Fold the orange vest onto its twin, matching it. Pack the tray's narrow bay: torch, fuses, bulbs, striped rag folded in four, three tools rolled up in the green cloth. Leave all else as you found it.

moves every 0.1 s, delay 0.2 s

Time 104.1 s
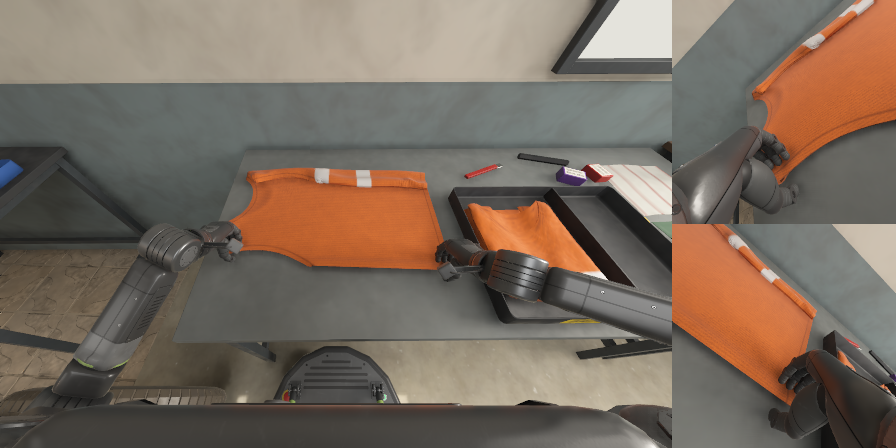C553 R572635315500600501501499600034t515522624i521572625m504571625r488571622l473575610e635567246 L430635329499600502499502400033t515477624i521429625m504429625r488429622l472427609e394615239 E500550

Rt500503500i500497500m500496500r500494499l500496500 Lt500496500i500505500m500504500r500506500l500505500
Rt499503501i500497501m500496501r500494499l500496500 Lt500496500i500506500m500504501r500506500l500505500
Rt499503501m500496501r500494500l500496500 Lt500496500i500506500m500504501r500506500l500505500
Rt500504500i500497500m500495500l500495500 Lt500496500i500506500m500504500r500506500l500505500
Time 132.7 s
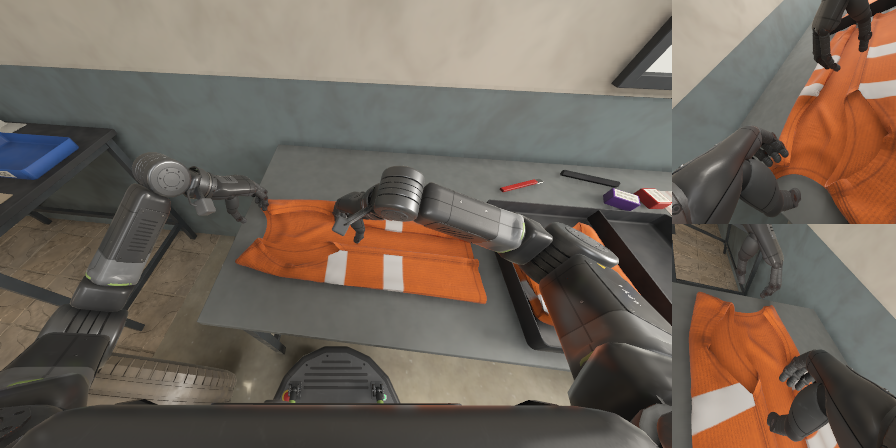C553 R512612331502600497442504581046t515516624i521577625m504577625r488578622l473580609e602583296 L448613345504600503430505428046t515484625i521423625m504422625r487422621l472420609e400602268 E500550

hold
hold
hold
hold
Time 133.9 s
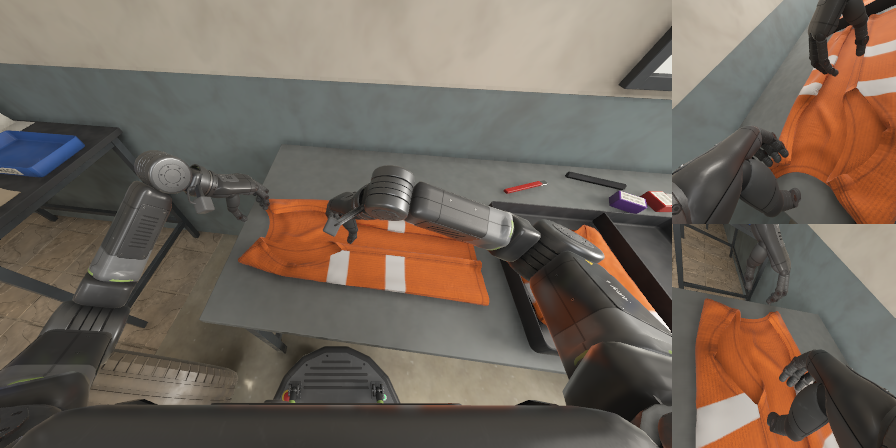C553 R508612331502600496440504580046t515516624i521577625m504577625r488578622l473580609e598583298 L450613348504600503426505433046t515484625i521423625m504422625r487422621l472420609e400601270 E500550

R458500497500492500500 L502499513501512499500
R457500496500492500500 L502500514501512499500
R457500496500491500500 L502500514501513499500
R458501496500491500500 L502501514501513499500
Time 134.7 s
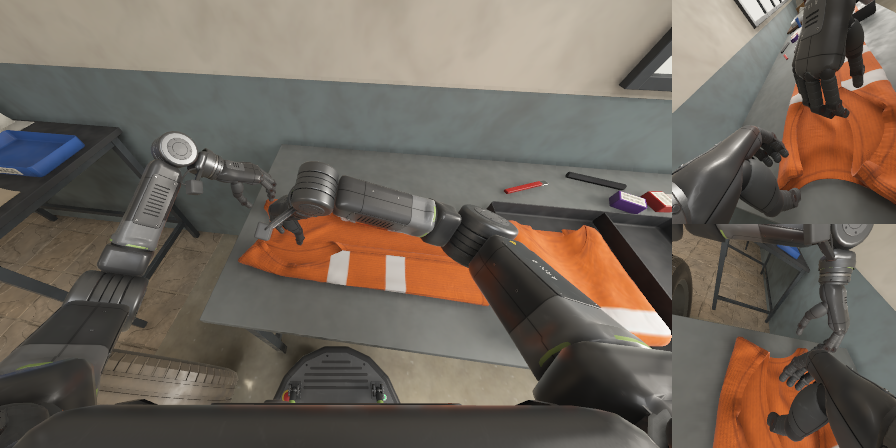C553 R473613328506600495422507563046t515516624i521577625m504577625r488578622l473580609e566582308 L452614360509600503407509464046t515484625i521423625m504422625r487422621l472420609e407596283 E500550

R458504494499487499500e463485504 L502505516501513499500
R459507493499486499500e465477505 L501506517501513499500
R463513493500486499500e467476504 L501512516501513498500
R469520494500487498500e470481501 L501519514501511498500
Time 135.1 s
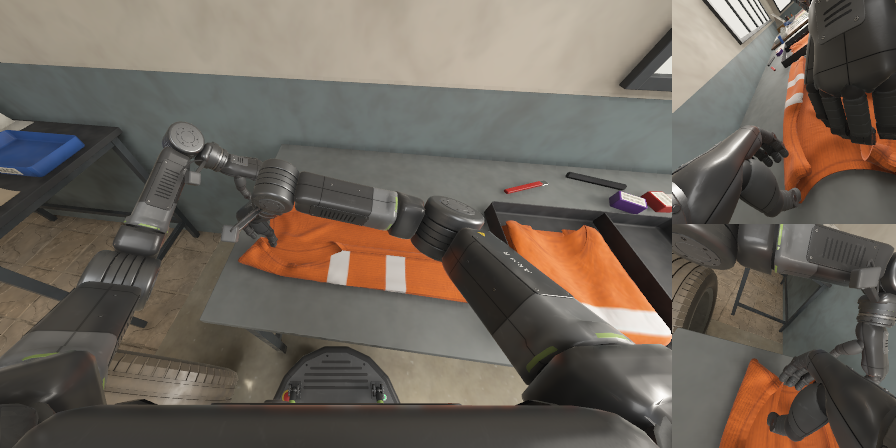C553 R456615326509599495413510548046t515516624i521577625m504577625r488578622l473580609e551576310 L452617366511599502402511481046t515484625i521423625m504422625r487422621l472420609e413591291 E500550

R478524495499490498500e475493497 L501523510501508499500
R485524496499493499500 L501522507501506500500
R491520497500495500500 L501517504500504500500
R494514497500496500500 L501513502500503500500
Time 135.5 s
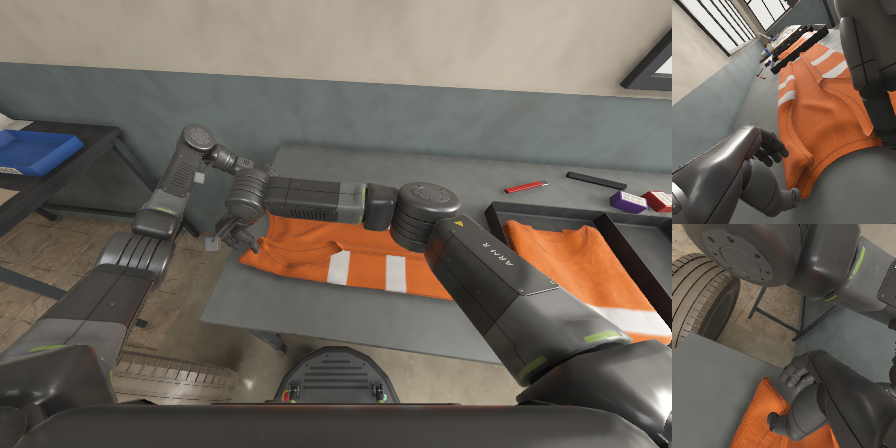C553 R446624324513599495407514534046t515516624i521577625m504577625r488578622l473580609e541572309 L452625371514599501401514494046t515484625i521423625m504422625r487422621l472420609e419588297 E500550

R497507498 L501507500
R499502498500499500500
R501499499 L500499499
hold
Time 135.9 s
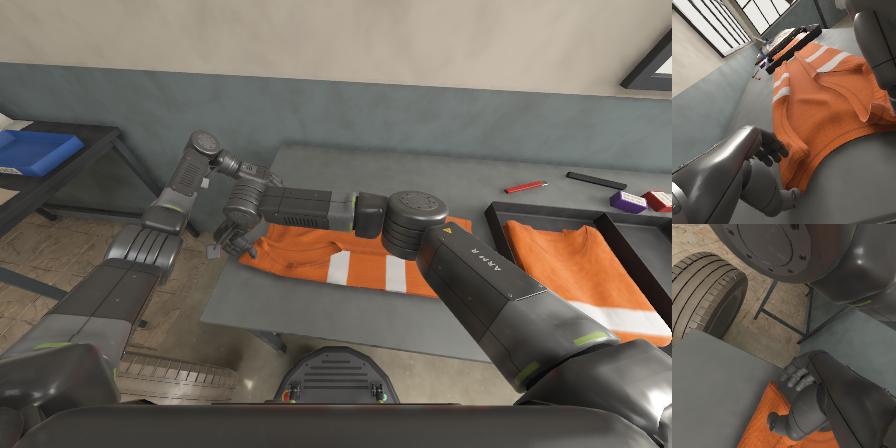C553 R444629324513599495406514531046t515516624i521577625m504577625r488578622l473580609e539574307 L452629372514599500401514497046t515484625i521423625m504422625r487422621l472420609e421587298 E500550

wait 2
R501499499 L501499499
R501503500 L499503499
R502507500 L498506500
R502507500 L499507500
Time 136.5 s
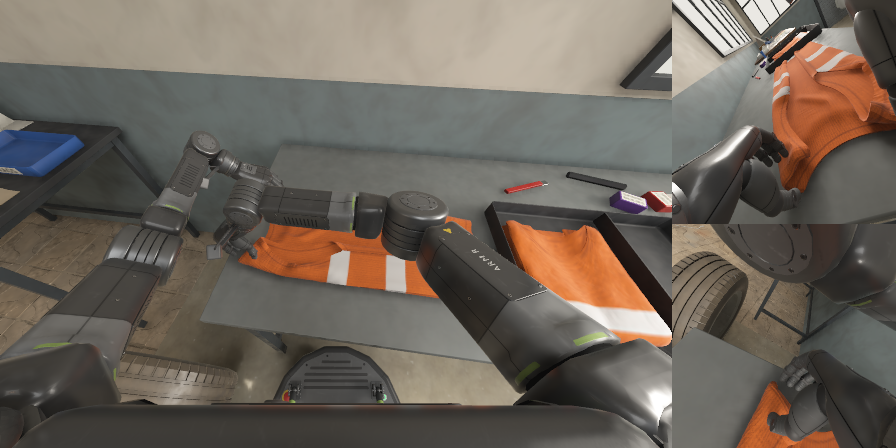C553 R444629324513599496406514530046t515516624i521577625m504577625r488578622l473580609e539574307 L452629372514599500401514497046t515484625i521423625m504422625r487422621l472420609e421587298 E500550

R502504500 L500504499
R501502499 L501502498
R501502498 L501502498
R501503498 L501502499m500501500
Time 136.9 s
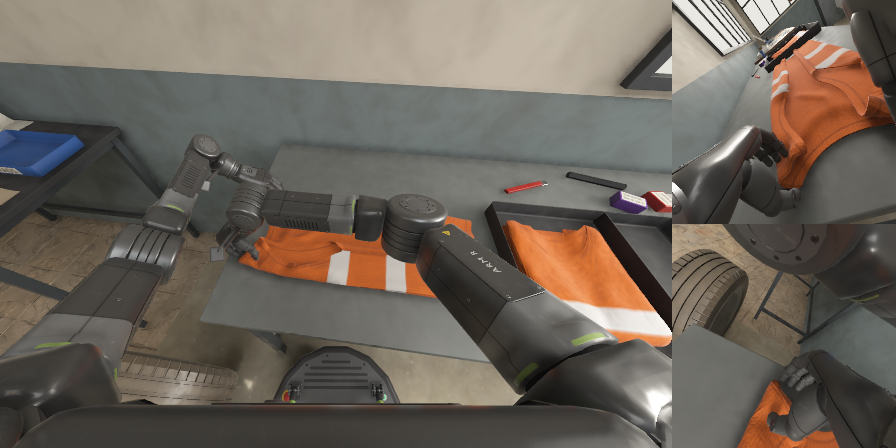C553 R445631324513599496406514530046t515516624i521577625m504577625r488578622l473580609e539576307 L451632372514599500401514497046t515484625i521423625m504422625r487422621l472420609e421587299 E500550

R501503499 L501502499
R502503499
L501501499
hold
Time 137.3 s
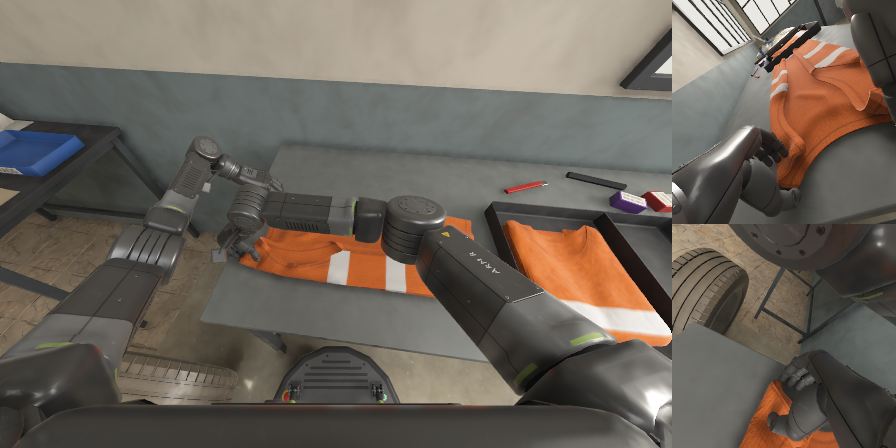C553 R445632324513599496406514530046t515517624i521577625m504577625r488578622l473580609e539576307 L451633372514599501401514497046t515484625i521423625m504423625r487422621l472420609e422587299 E500550

R501501499 L501502499
R501502499 Li501501501
Rt500499500
hold
hold
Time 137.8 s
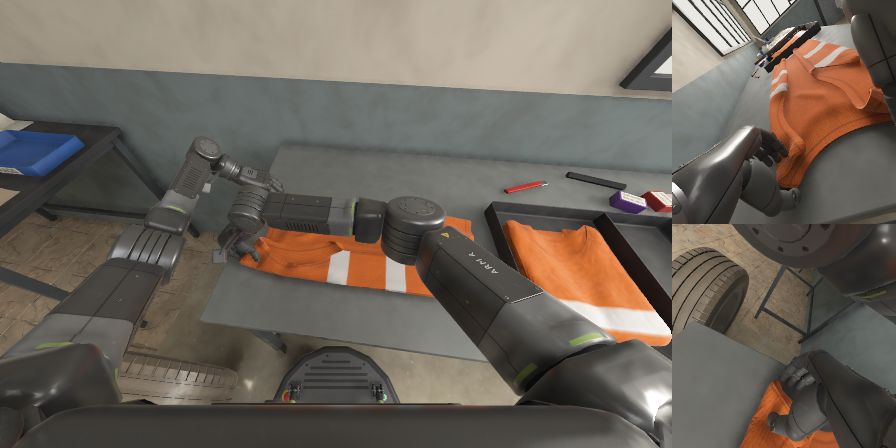C553 R445633324513599496406514530045t515517624i521577625m504577625r488578622l473580609e539577307 L451633372514599501401514497046t515484625i521423626m504423625r487422621l472420609e422587299 E500550

Rt501502500i500497500m500497500r500497499l500498500 Lt500497500i500505500m500503501r500503500l500504500
Rt500504500i500495500m500495500r500494499l500496500 Lt500495500i500507499m500505500r500505500l500506500
Rm500495500r500495500l500496500 Lt500495500i500508499m500505500r500505500l500506500
Rt500504500i500495500m500495500r500495500l500496500 Lt500495500m500506500r500505500l500506500
R501502500t500504500i500495500m500495500r500495500l500496500 Lt500495500i500506500m500505500r500505500l500506500
Rt501504500i500495500m500495500r500495500l500496500 L500502499t500495500m500505500r500505500l500505500
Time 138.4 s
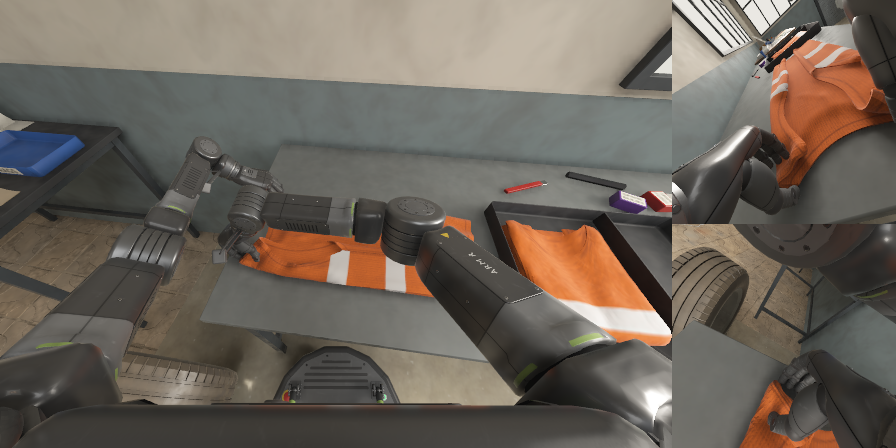C553 R445633324513599496406514530040t515518624i521573625m504573625r488573621l472576609e538577307 L451633373515599501401515497038t515480625i521427626m504426625r487427621l472426609e422587299 E500550

Rt501505500i500495500m500495500r500495500l500495500 Lt500495500i500506500m500505500r500505500l500505500
Ri500495500m500495500r500495500l500495500 L500503499t500495500i500507500m500505500r500505500l500505500
Rt500506500i500494500m500495500r500495500l500495500 Lt500494500i500507500m500506500r500505500l501505500
Rt500501500i500494500m500495500r500495500l500495500 Lt500494499i500508499m500506499r500505500l501505500
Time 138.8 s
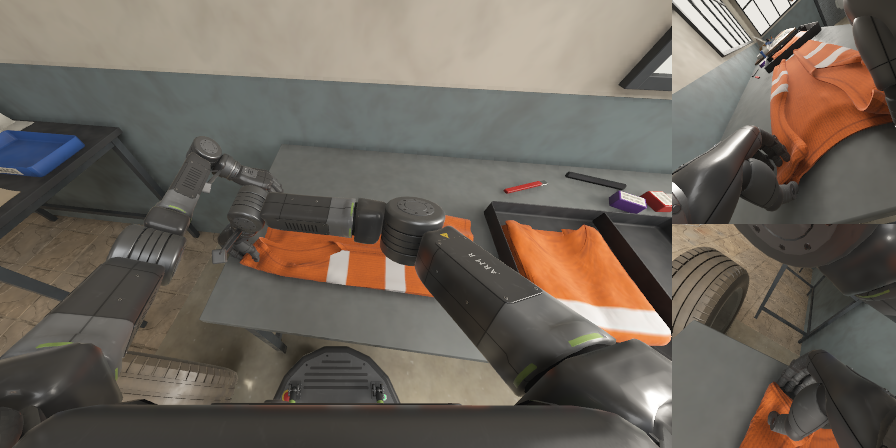C553 R445633325513599495406514530034t515518624i521567626m504567625r488567621l472571609e538577307 L451633373515599501401515497029t515474625i521431626m504430626r487433621l472433609e422587299 E500550

Ri500494500m500495500r500495500l500494500 Lt500494500i500510499m500506500r500505500l500505500
Ri500493500m500495500r500495500l500494500 L499503498t500494500i499504499m500506500r500505500l500504500
Ri500493499m500495500r500495500l500494500 Lm500506500r500505500l500504500
Ri500492499m500495500r500495500l500494500 Lt500493499m500507499r500505500l500505500
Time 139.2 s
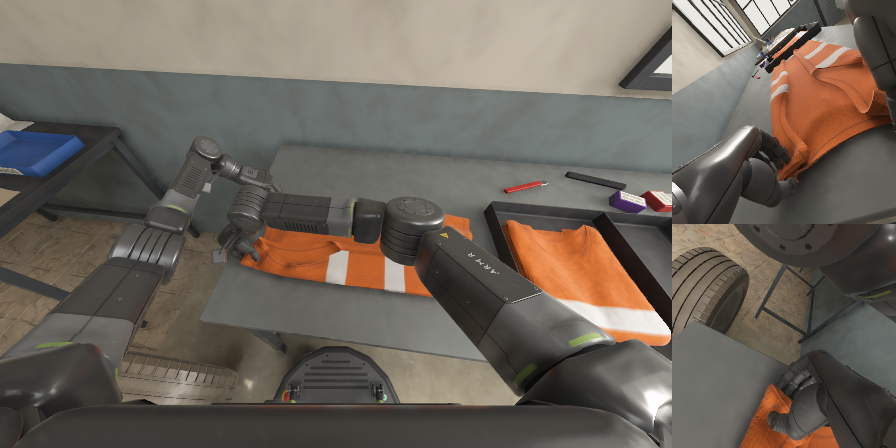C553 R444633325513599495406514530028t514518625i521561626m504560625r488561622l472564609e538577307 L451633373515599501401515497019t515469625i522436626m504435626r487439621l473439609e422587300 E500550

Ri500492499m500495500r500495500l500494500 L499503499t500492499m500502499r500505500l500505500
R502502500i500493499m500495500r500495500l500494500 Lr500505500l500505500
Ri500493499m500495500r500495500l501494500 Lt499493499r500505500l500505500
Ri500494499m500494500r500495500l501494500 Lt499492499r500505500l500505500
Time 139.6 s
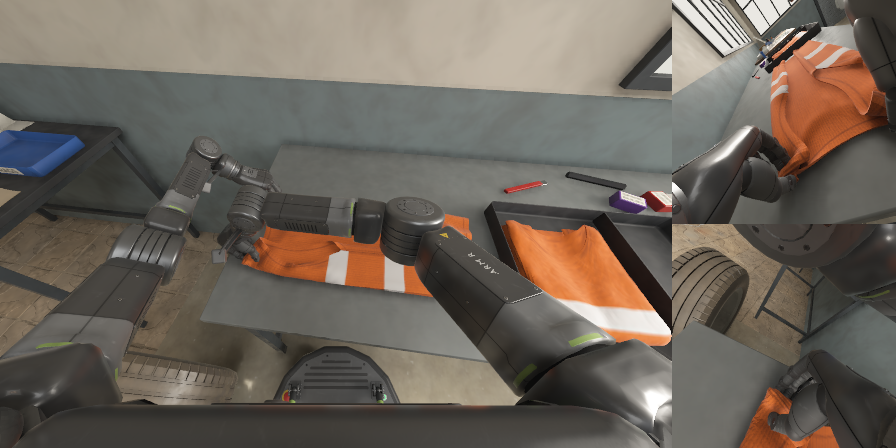C553 R444633325513599495406514530021t514517625i521553626m504553626r488554622l472555610e538577307 L451632373515599501401515497013t516464625i521436626m504436626r487446622l472446609e422587299 E500550

Rt501516498i499493497m500498498r500496500 Lt500488496i500507498m500505498r500495500l500496500
Rt503534491i498485493m501494496r500497500 L500502499t503472487i500517494m501510496r500494500l501492500
Rt506549481i497478489m501490494 Lt506459475i499525490m501514494
Rt507548477i497476487m501489494 Lt506460473i499526488m501515494
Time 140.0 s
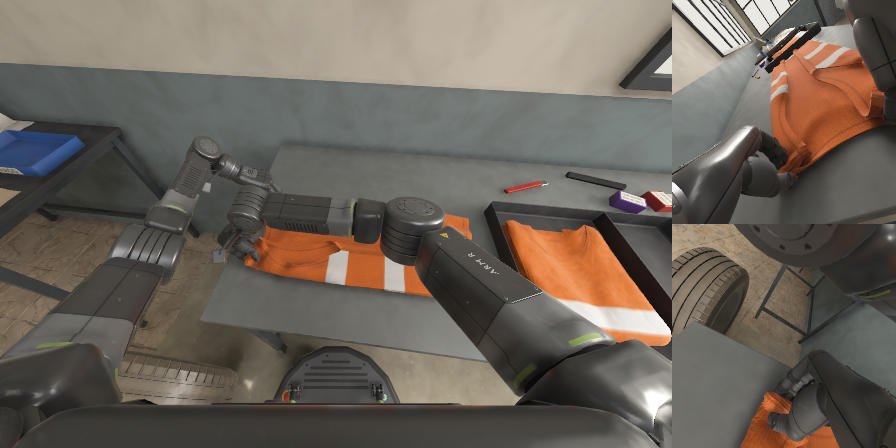C553 R444633325513599495406514530015t514518625i521549625m504548625r487548622l473549610e538577307 L451632373515599501401515497010t515461625i521436626m504436626r487450622l472449609e422587299 E500550

Rt507545478i497475486m501489495 Lt506462474
Rt507546477m501488494 L500503499
Rt507547476 L500503499
Li503526489
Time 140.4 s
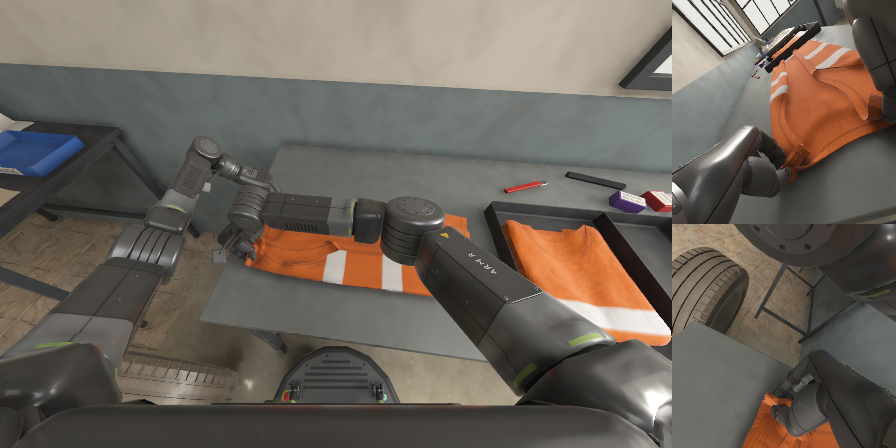C553 R444633325513599495406514530004t514528624i521547625m504545624r487547622l473549610e538577307 L451632373514599501401514497001t514454622i517438625m504438625r487444622l473442609e421587299 E500550

Rt507547476
hold
R501502499t507547475
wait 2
R501501500
hold
R501502500
Rt507547475
hold
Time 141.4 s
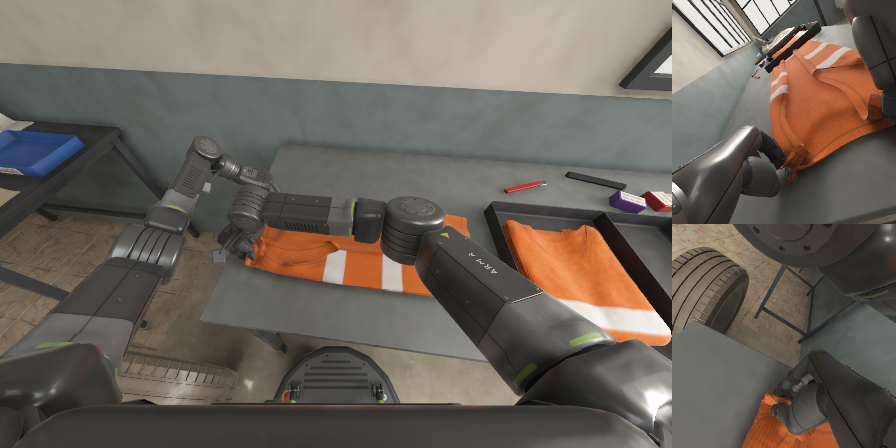C553 R445633325513599496406514530003t515529624i521548625m505546625r487547622l473549610e538577307 L451632373514599501401514497001t515454622i518438625m505438625r487444622l473442609e422587299 E500550

hold
Ri496474485
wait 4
R502499499501500501500 L501500498
R502495499 L501496498
R503490499501500502500 L502491498499499502500
R504485499501500503500 L503486498500499503500m500513494
R507479498501500504500 L506481497500500504500
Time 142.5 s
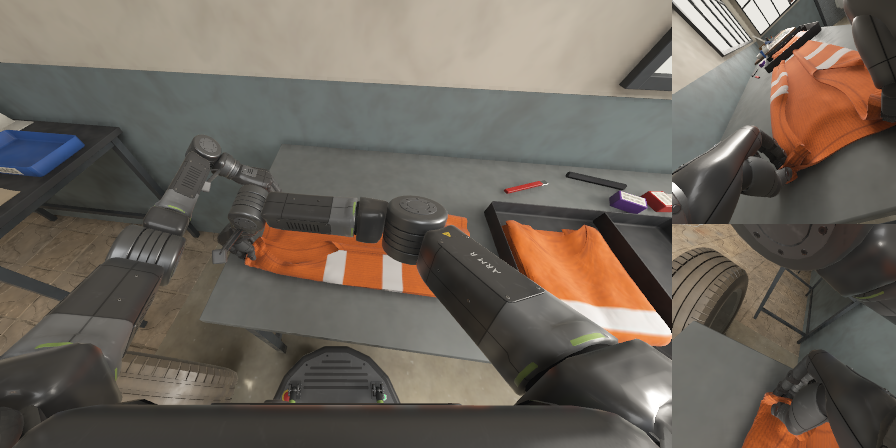C553 R445631324512599496406513531003t515529624i521548625m505546625r487547622l473549610e540576307 L451631372514599500401514496001t515454622i518438625m505439625r487444622l473442609e421587299 E500550

R509476498501500504500 L508477497500500503500
R511475498501500503500 L511475498500500503500
R512476498501500503500 L512476498500500503500
R513477497501500503500e517484508 L514478497
